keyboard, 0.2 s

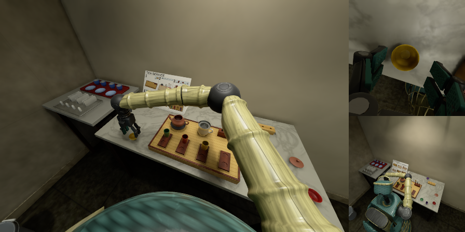R -272 575 482, 0 100 0, 95 0 -30, 74. Base. Camera 654, 0 67 74, 100 0 0

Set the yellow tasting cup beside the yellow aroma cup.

> a2 f13 w4
